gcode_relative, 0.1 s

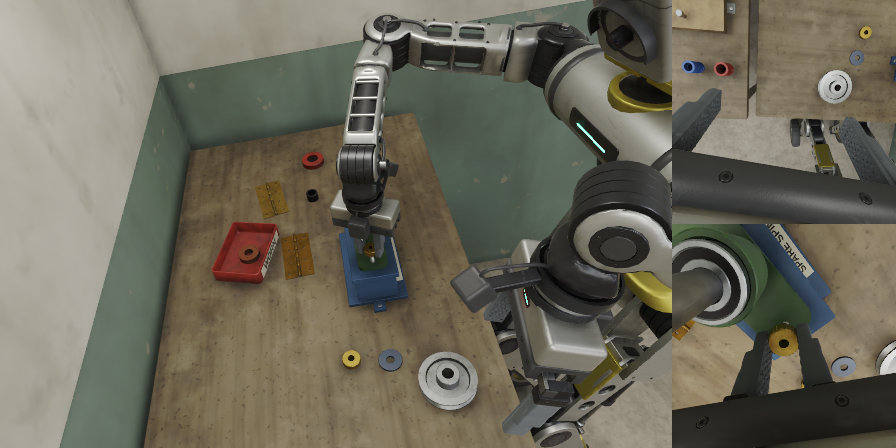R 440 -100 913, -1 -4 -100, -83 56 -1, 24. L 387 310 1168, 27 -7 -96, -26 -96 0, 110. Base. Camera 542 541 1648, -5 -70 -71, -97 21 -14

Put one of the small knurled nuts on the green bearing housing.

T1 G91 G1 X-0.1 Y0.4 Z-3.1 A0.0 B0.0 C0.0 S0.0
